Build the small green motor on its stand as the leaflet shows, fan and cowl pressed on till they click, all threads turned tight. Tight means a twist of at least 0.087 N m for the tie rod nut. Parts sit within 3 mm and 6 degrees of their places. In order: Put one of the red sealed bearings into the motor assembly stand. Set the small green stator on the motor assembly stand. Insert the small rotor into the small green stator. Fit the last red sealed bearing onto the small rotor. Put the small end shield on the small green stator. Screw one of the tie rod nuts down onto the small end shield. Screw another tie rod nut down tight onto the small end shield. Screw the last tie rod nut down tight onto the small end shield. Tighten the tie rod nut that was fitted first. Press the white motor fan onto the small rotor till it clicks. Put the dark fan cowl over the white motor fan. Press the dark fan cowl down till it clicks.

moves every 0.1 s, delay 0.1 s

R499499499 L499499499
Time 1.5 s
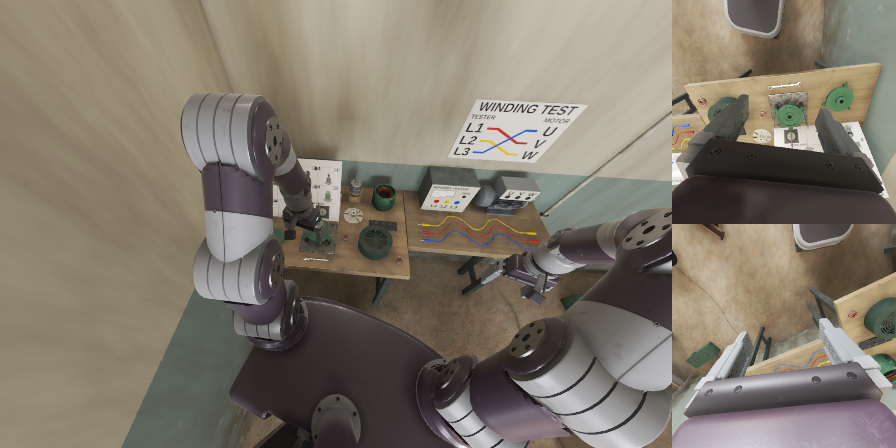C555 R618658303500600500408500539094e586547272 L475654346500600500408500538094e470539308

B503502503
B510508512
B520517524
B529526535
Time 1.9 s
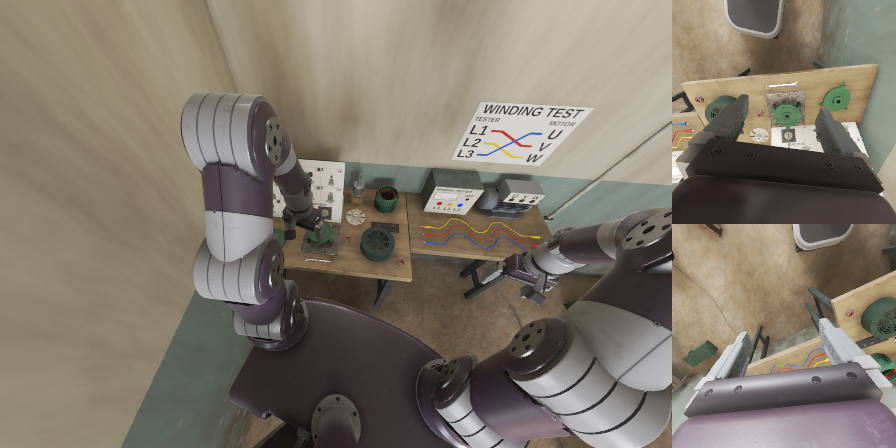C555 R618658304499600500408499539094e585547273 L475654347500600501408499538094e470539309

B537532544
B542537551
B546540555
B546541556
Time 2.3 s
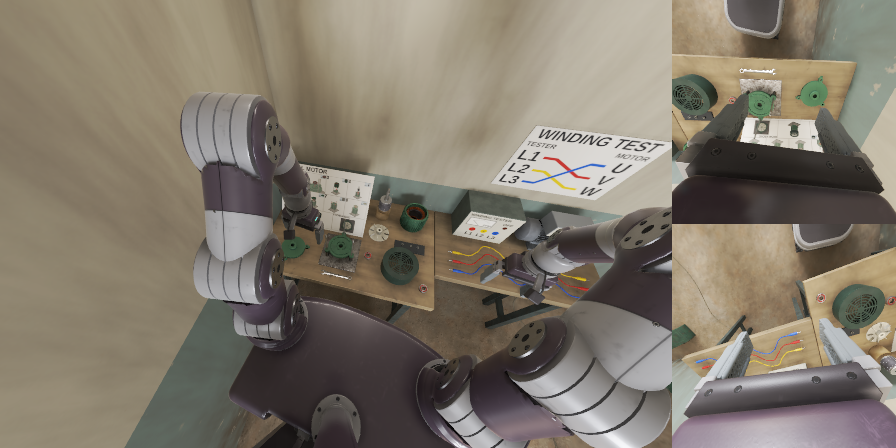C555 R618658303500600500408500539094e586547267 L475654346500600500408500538094e472539305

B544540555
B541537551
B536532544
B529526536
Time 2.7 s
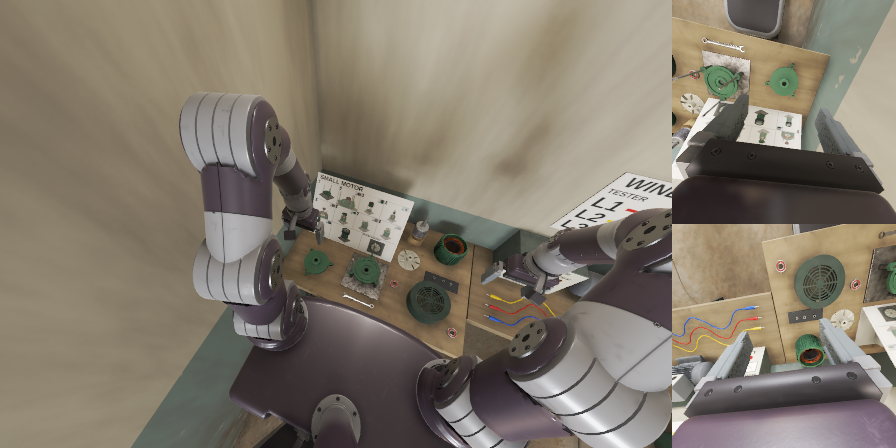C556 R618658302500600499408500539094e587547267 L475654345500600500408500538094e472539304

B521518525
B511509513
L503498495
hold
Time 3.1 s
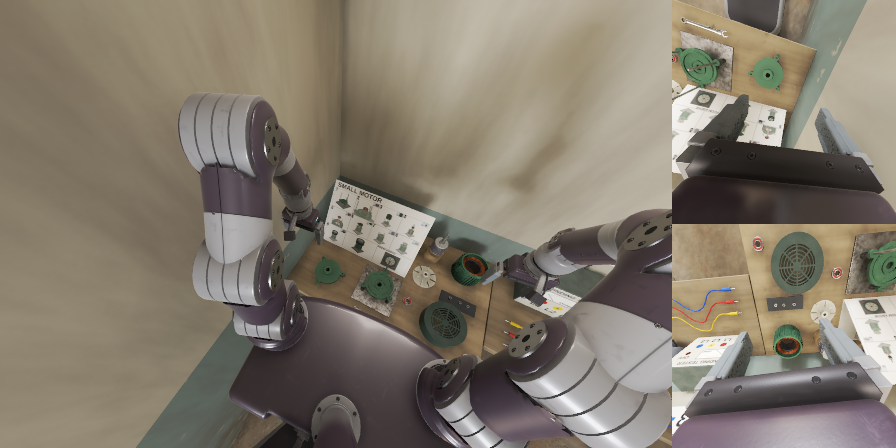C556 R618657301500600499408500539094e587546269 L476655344500600500408500538094e471539304

hold
hold
hold
hold
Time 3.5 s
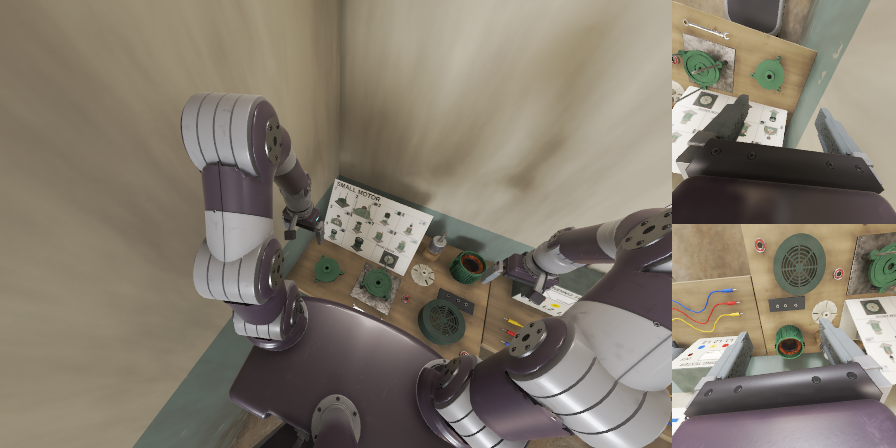C555 R618658304500600500408500539094e586547273 L475654346500600500408500538094e470539309

hold
hold
hold
hold
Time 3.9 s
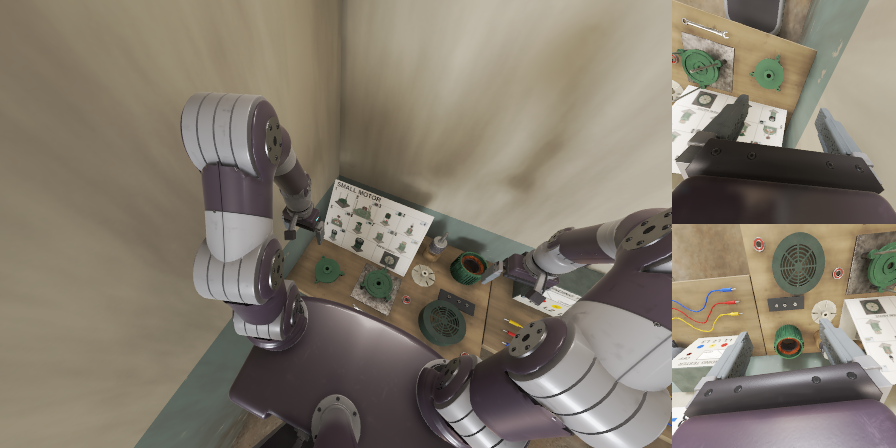C555 R618658303500600500408500539094e586547272 L475654345500600500408500538094e470539308

R499505496500500500460
R499512492500500500460
R499522485500500500468
R498531477
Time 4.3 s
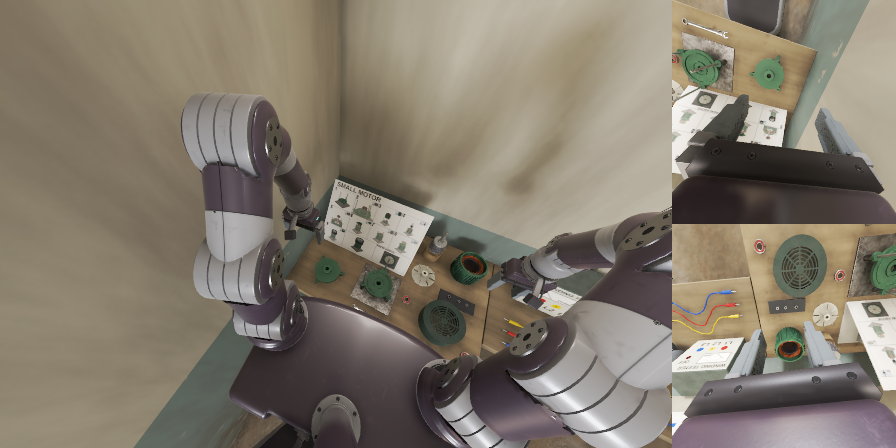C555 R618661301500600500408500539050e587548272 L475654346500600500408500538094e470539308

R498540470
R498546466
R498548465
R498548466
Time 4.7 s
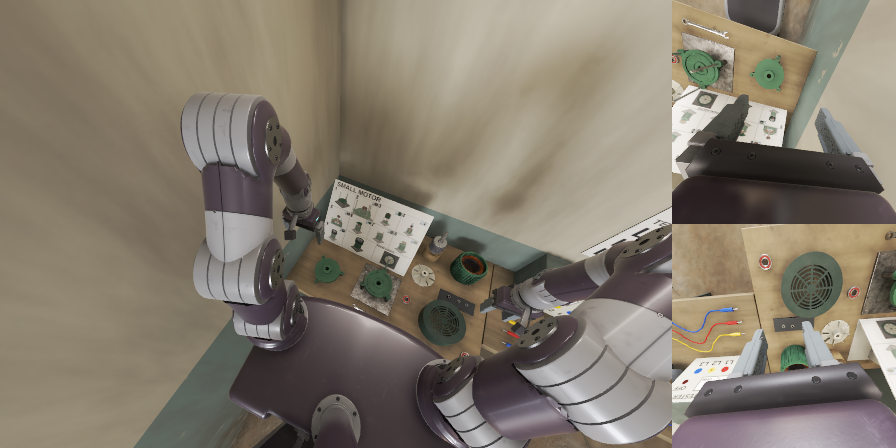C555 R617680288499600500408499539050e596556273 L475654346500600500408500538094e470539308

R497548466
R497547465
R498546466
R498544469
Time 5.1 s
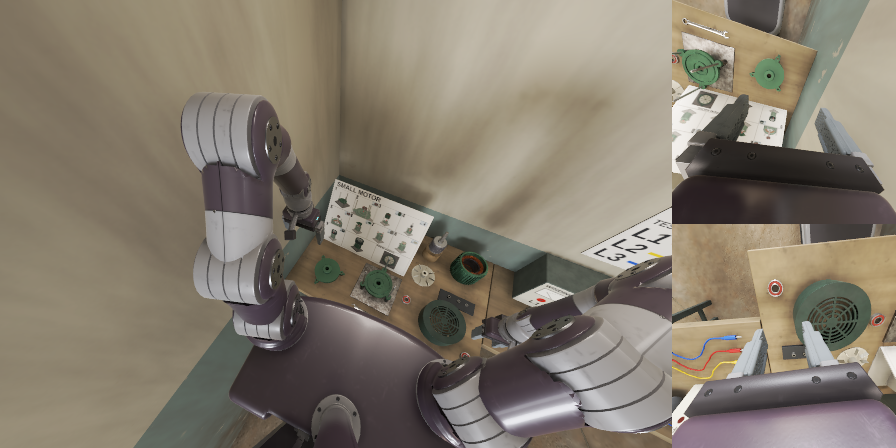C555 R616702273499600499408499539050e609573271 L475654346500600500408500538094e470539308

R498536475
R498528482
R499521490
R499516496500500499500
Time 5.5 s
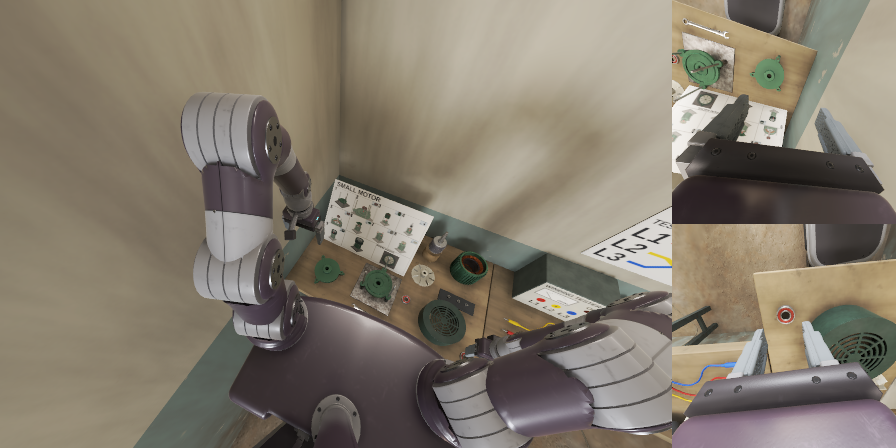C555 R615718264499600500408499539050e617589265 L475654346500600500408500538094e470539308

R499509499
R499505499
R500503499
R500501500
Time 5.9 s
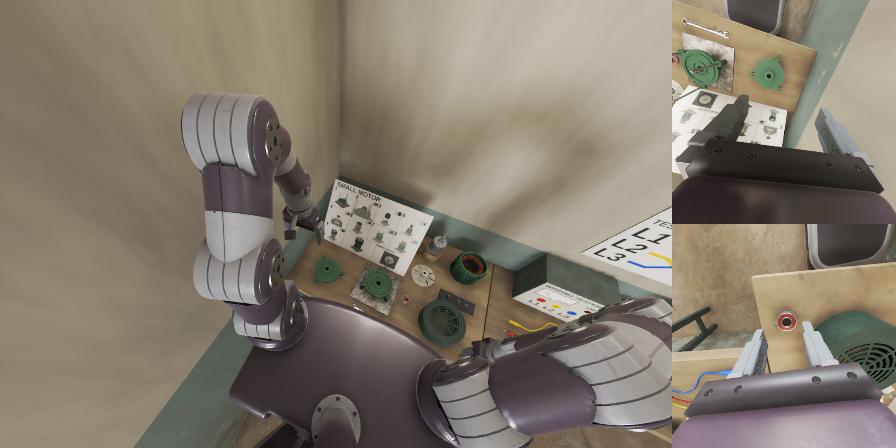C555 R615722263499600500408500539050e619594264 L475654346500600500408500538094e470539308

hold
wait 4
R498499499
hold
R499499499
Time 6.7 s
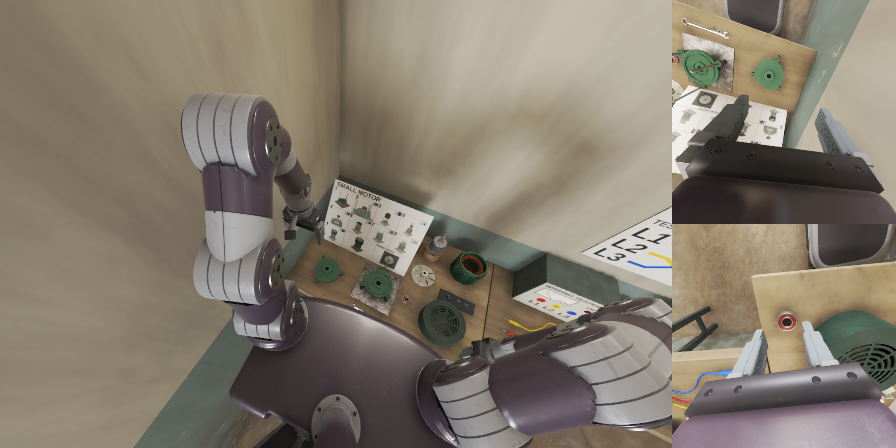C555 R615722263500600500408500539050e619595264 L475654346500600500408500538094e470539308

hold
hold
R499504500
R498511501
R497518502
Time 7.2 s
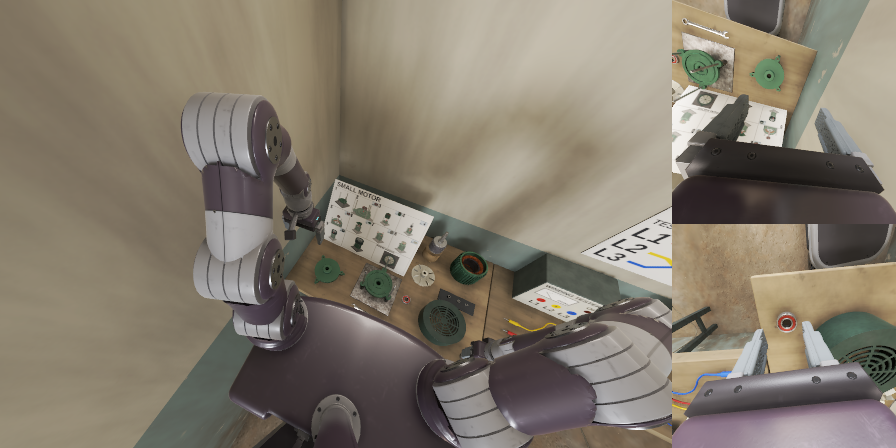C555 R615724263500600500408500539050e619596264 L475654346500600500408500538094e470539308

R497521502
R498518501
R498513500
R499506500
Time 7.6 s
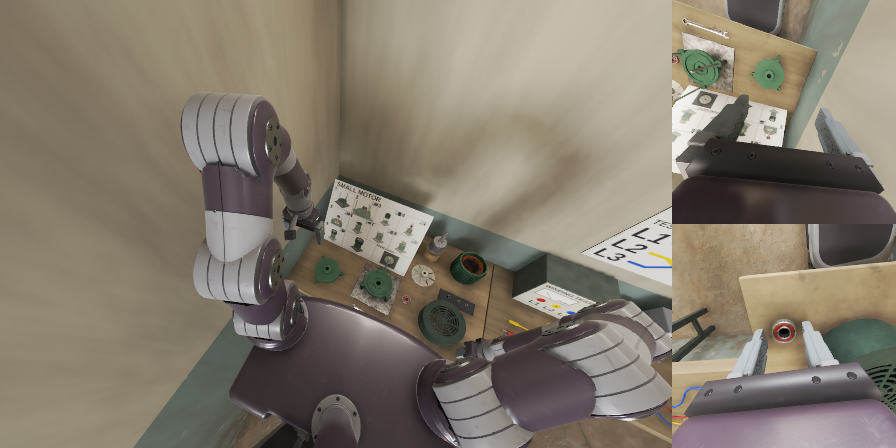C555 R614732264499600500408500539050e619604266 L475654346500600500408500538094e470539308

hold
R499500499
R499500499500500499472
hold
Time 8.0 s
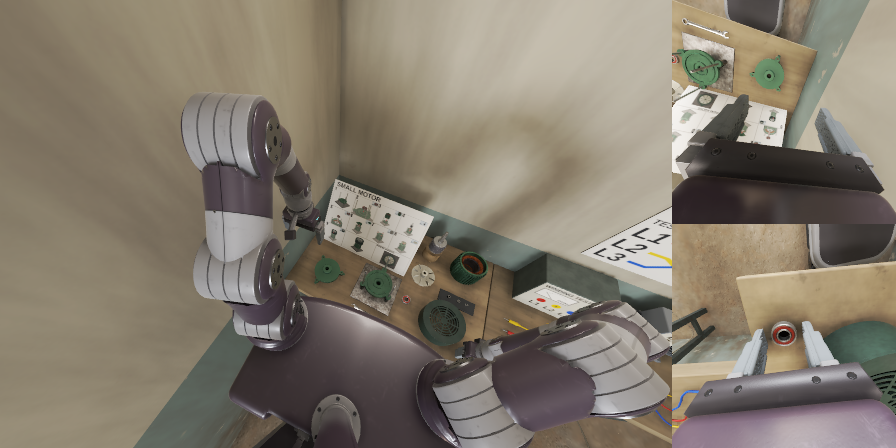C555 R614734264500600500408500539049e620606266 L475654346500600500408500538094e470539308

hold
hold
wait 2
R499493499
R499484500
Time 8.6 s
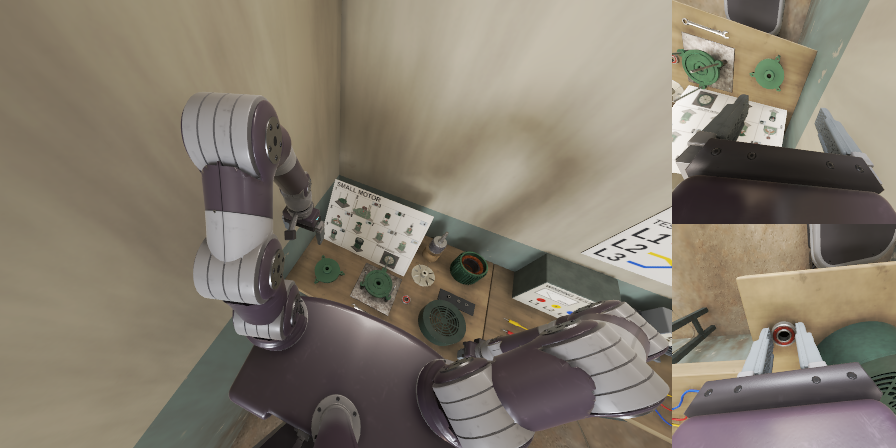C555 R614733264500600500408500539033e619607266 L475654346500600500408500538094e470539308

R497472501
R493462504
R486455511500501501500
R478454519
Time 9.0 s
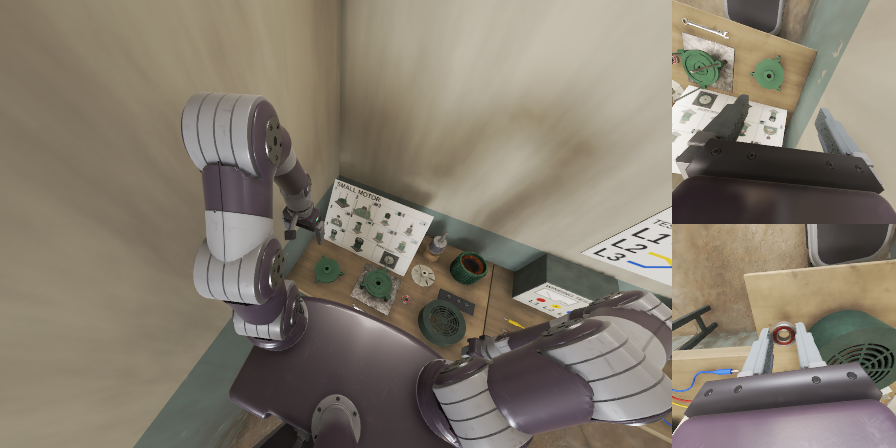C555 R612720266501600500408501539033e617595267 L475654346500600500408500538094e470539308

R469461527
R462470533501501500500
R459474536501502501500
R458476536
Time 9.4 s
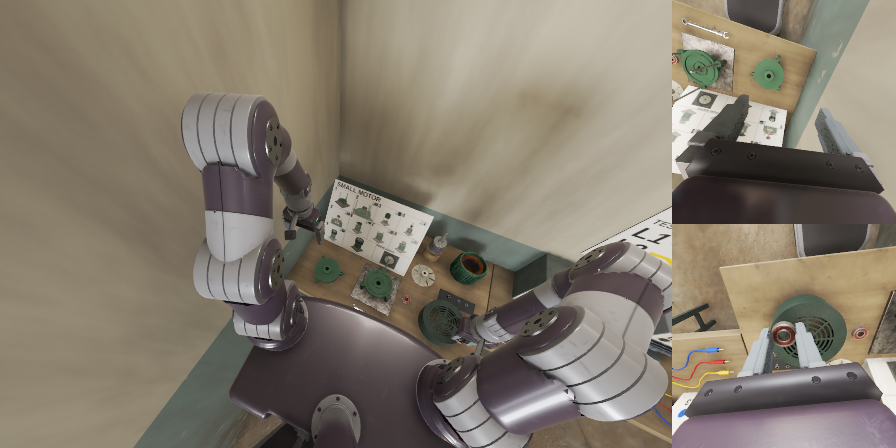C555 R599704278501600499409501541033e604578279 L475654346500600500408500538094e470539308

R458478536501502501500
R459478536
R458478536501501501500
R459478536500502501500e457480517 Le500500499
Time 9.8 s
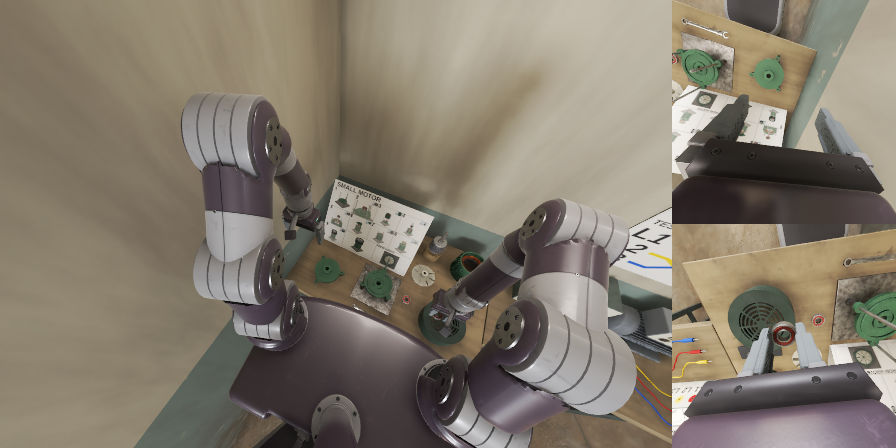C555 R581694294501600500410501543033e582568291 L475654346500600500408500538094e470539308

R459478536500502501500e459482510
R459477537e459483498
R460476538500501500500e462485492
R458476537501502500500e467489495
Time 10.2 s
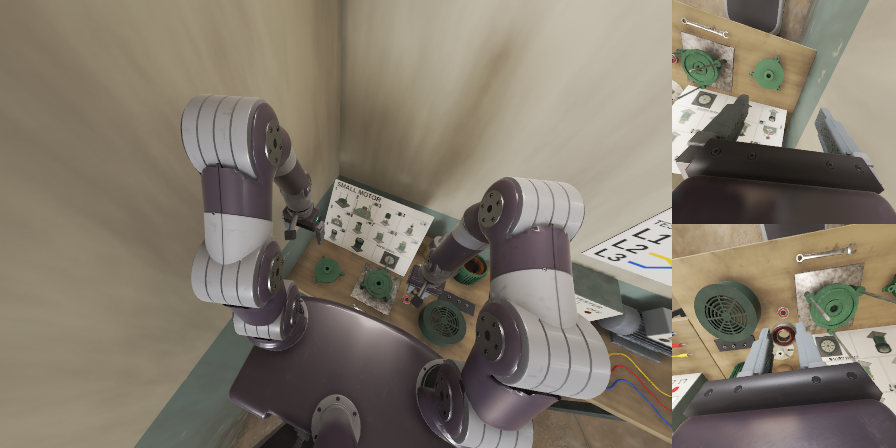C555 R563684310501600500411501545033e563560295 L475654346500600500408500538094e470539307

R459478534501502501500
R463481532
R470490527500501501500
R478502519
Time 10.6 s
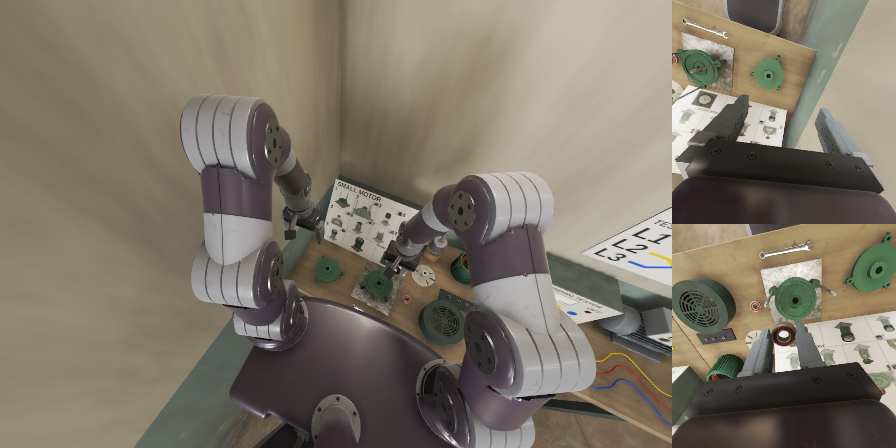C555 R547676325501600500412501547033e550556294 L475654346500600500408500538094e471539307

R487518512
R494532506
R497543502
R499548499
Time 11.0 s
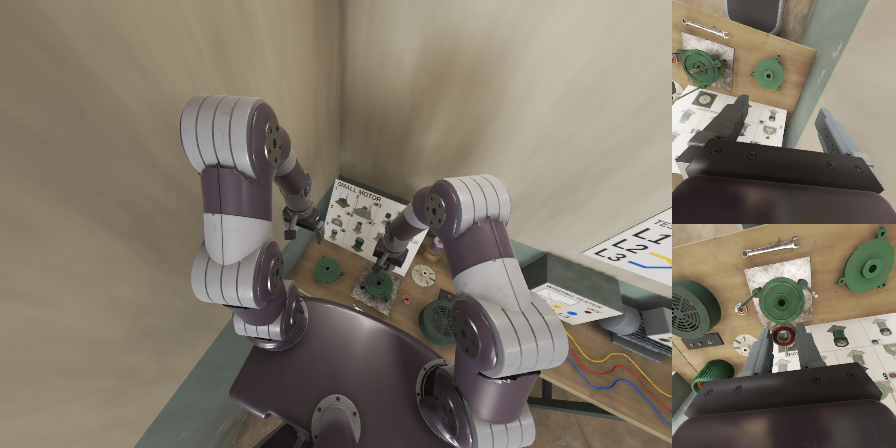C555 R542686330501600499412501547033e546563301 L475654346500600500408500538094e471539307

R501542499
R501533499
R500523498
R500516499
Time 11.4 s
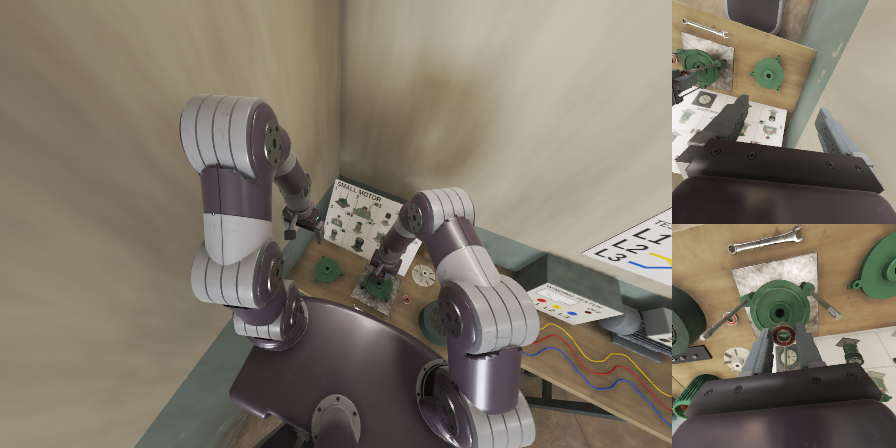C555 R542704330500600499412501547033e545578308 L475654345500600500408500538094e471539306

R501510499
R501506499
hold
hold
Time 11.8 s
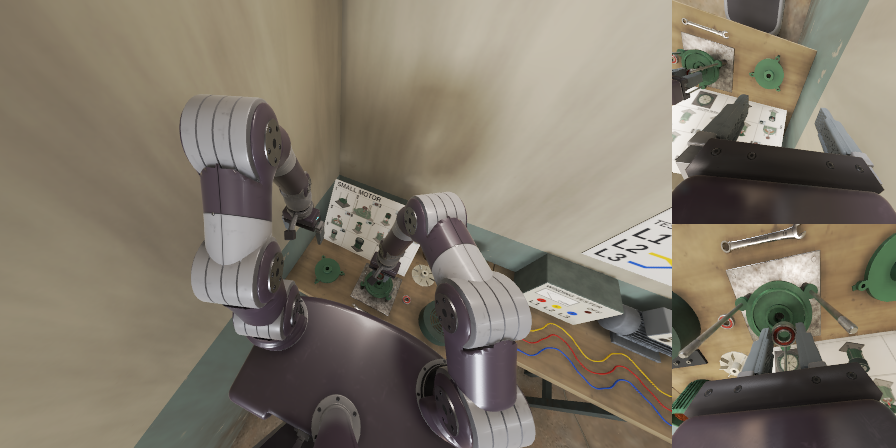C555 R542708330500600500412500547033e544583310 L475654345500600500408500538094e471539307

R500499498
hold
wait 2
R501499499
R502499498
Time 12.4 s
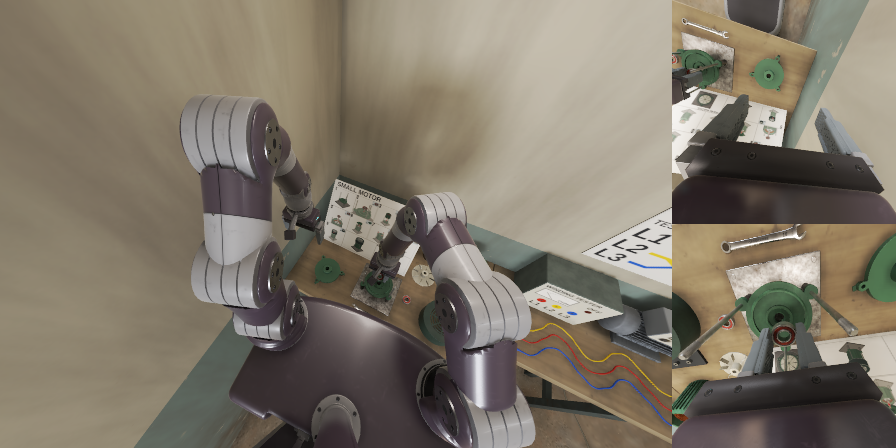C555 R542708330500600500412500547033e544583310 L475654345500600500408500538094e471539307

hold
hold
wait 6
R500500499
R500502499
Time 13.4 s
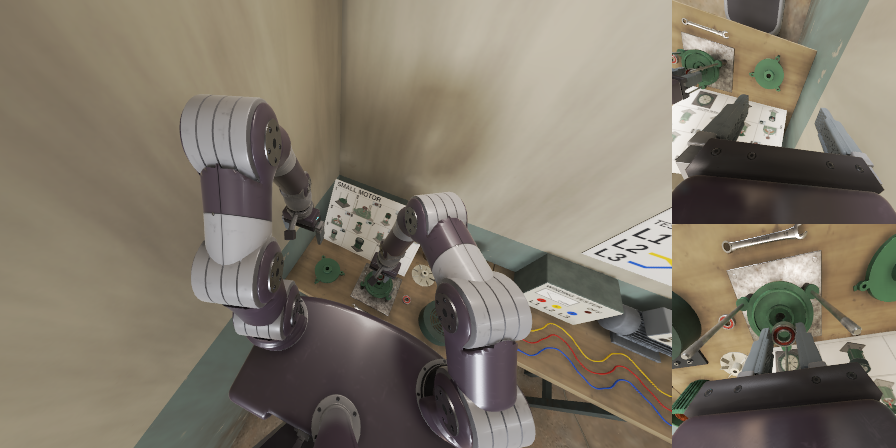C555 R542708330500600500412500547033e545583310 L475654345500600500408500538094e471539307

R501503498
R501504497
R501504497
R501504498
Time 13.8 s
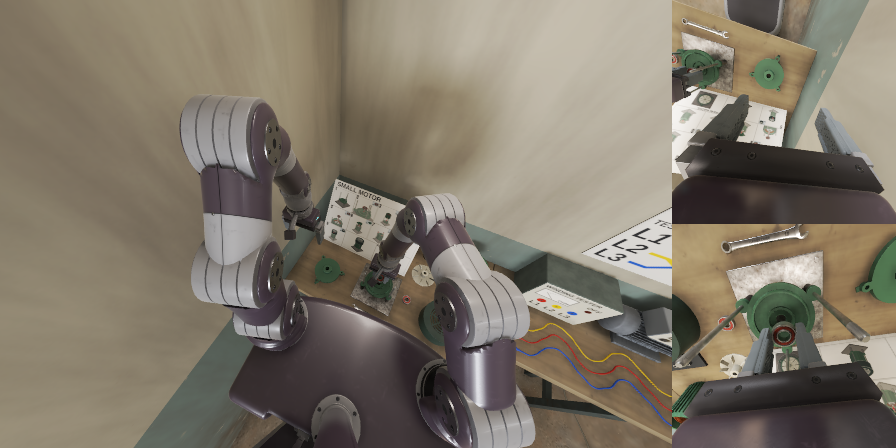C555 R543710329500600500412501547033e545585311 L475654345500600500408500538094e471539307

R500503498
R500504498
R501504497
R501504497
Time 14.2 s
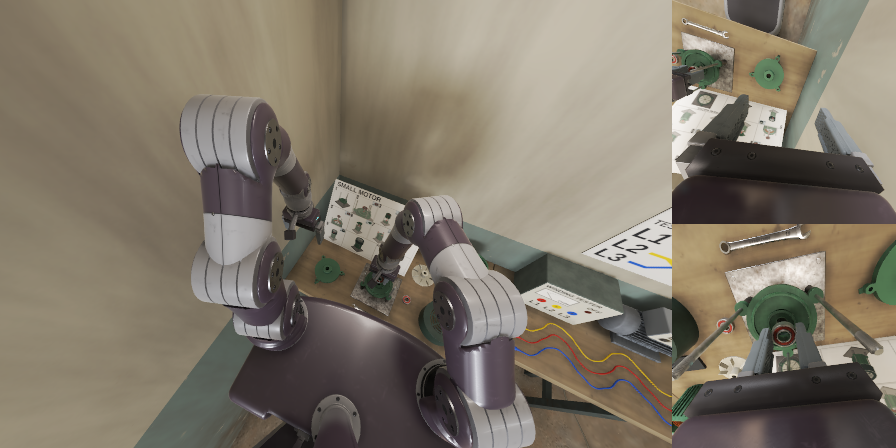C555 R543712329500600500412501547033e545587311 L475654345500600500408500538094e471539307

R501504497
R500504498
R500504498
R501504498
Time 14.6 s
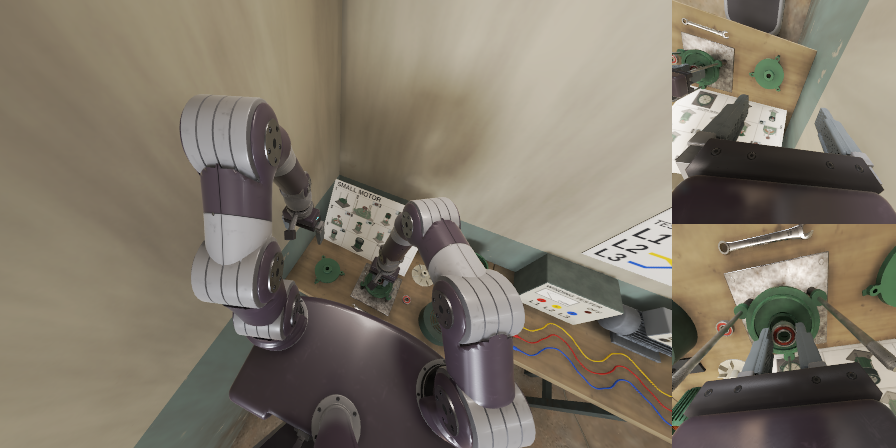C555 R543714328500600500412500547033e544589312 L475654345500600500408500538094e471539307

R501504498
R500504498
R500504499
R500504499
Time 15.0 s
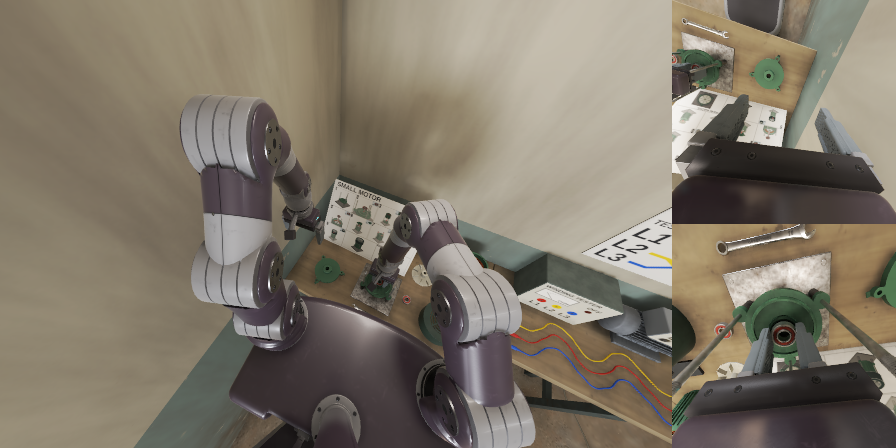C555 R543716328500600500412501547033e544591312 L475654345500600500408500538094e471539307

R501504499
R501504499
R500504499
R500505499
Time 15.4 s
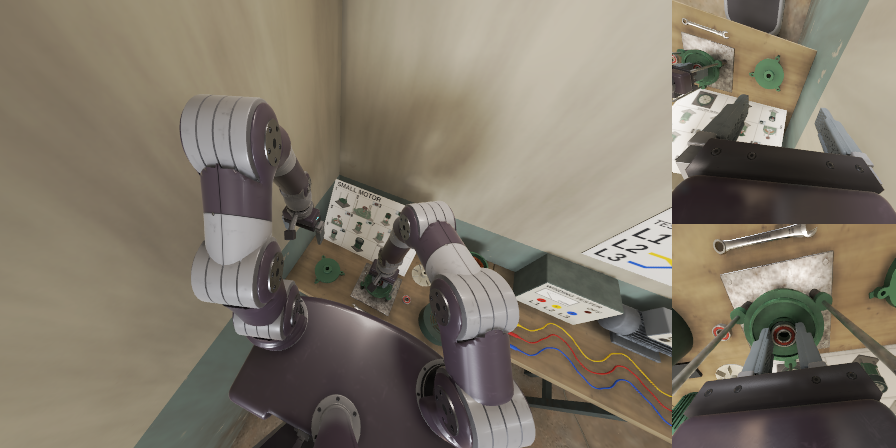C555 R543718328500600500412500547033e545592313 L475654346500600500408500538094e471539307

R500507499
R500508499
R500509499
R500510499
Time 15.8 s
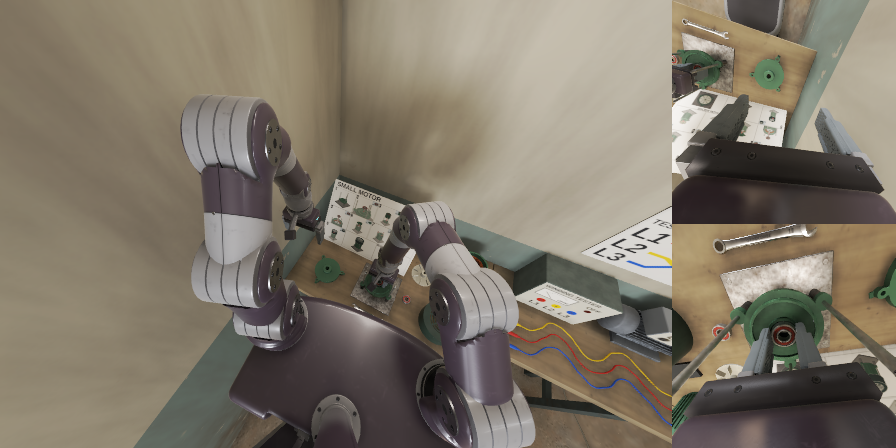C555 R543718329501600500412500547033e545593314 L476654346500600500408500538094e471539308

R500511499
hold
hold
R500508499
R500505499
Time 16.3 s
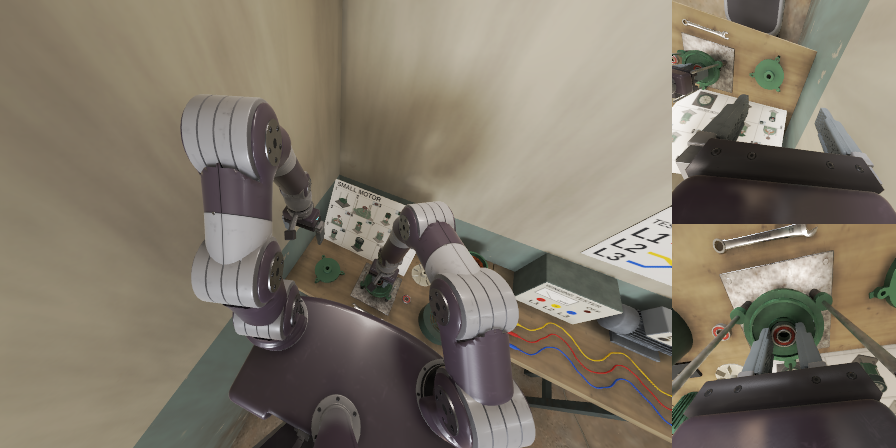C555 R543718329501600500412500547033e545593314 L476654346500600500408500538094e471539308

R500502499
R500500499500501501513
R500499499
R500499498500500500500
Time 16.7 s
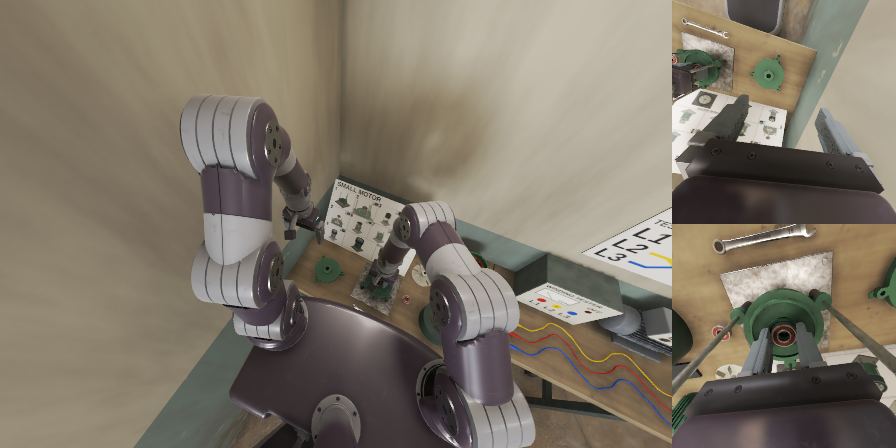C555 R543718328500600500412500548046e545592313 L475654346500600500408500538094e471539307

hold
hold
hold
hold
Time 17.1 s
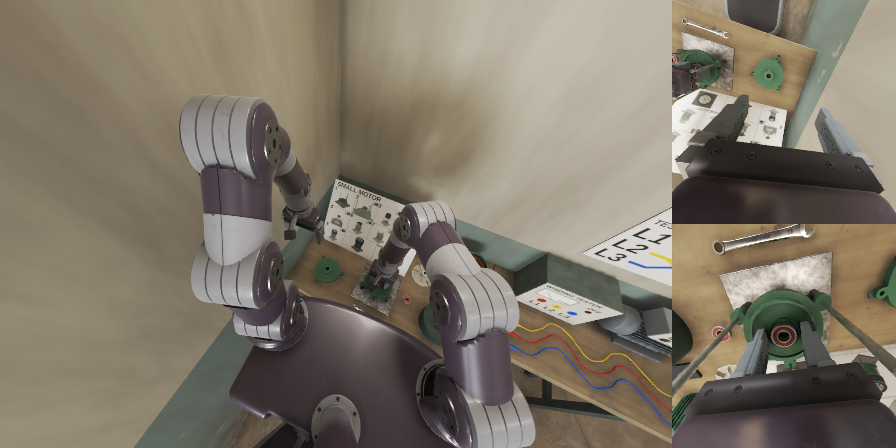C555 R543718328500600500412500548046e545592313 L475654345500600500408500538094e471539307

R501493499
R501485499
R500474499
R500462499
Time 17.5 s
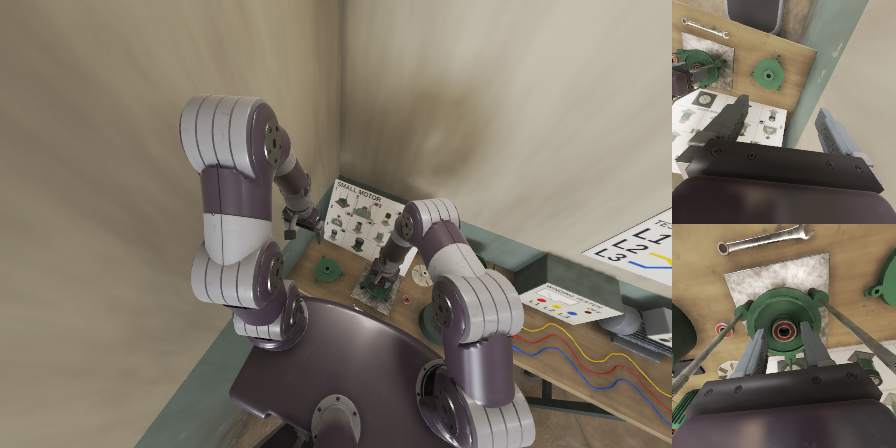C555 R543713328500600500412500548046e545589312 L475654345500600500408500538094e471539306

R500451499
R501446499
R502448499
R505455499499500500510
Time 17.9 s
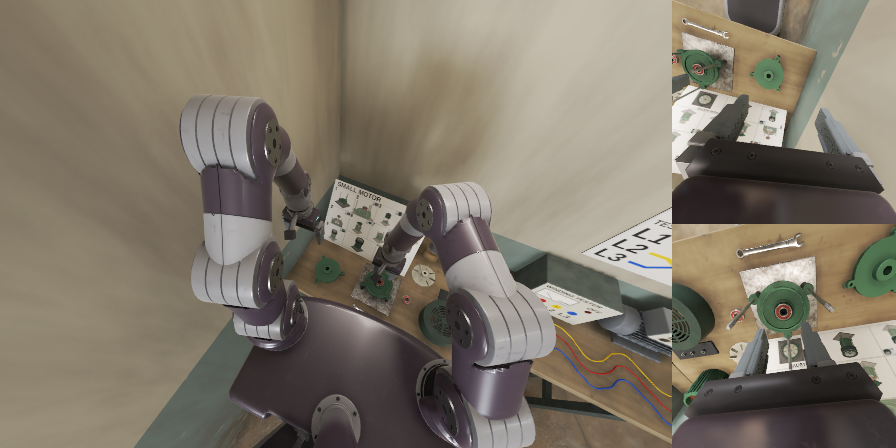C555 R543692328500600501412500548046e546571305 L475654345500600500408500538094e471539307

R513468502499501500500
R524482504499502500500
R536494508500503500500
R546504511500504500500
